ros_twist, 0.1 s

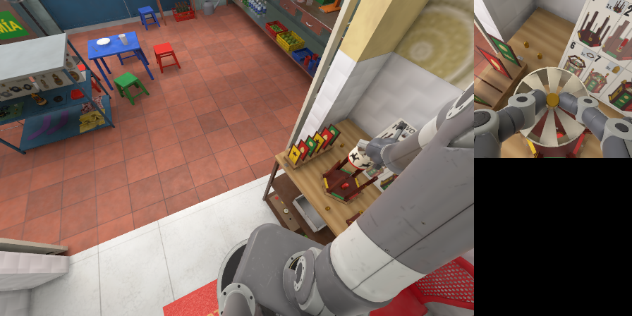R 630 -143 295, 67 -8 -74, -13 -99 -1, 11, tips 0 -19 175, 30 95 176, 0 15 178, -30 96 176. Base. Camera 23 185 925, 47 22 -86, 41 -91 0

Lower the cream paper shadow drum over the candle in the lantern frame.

twist: {linear: {x: -0.102, y: -0.030, z: -0.041}, angular: {x: 0.00, y: 0.00, z: 0.00}}
gripper: {position: 0.000}
thumb: {thumb_x: 0.000, thumb_y: 0.000, thumb_z: 0.000}
index: {index_x: 0.000, index_y: 0.000, index_z: 0.000}
middle: {middle_x: 0.000, middle_y: 0.000, middle_z: 0.000}
ring: {ring_x: 0.000, ring_y: 0.000, ring_z: 0.000}
cmd_vel: {linear: {x: 0.000, y: 0.000}, angular: {z: 0.00}}
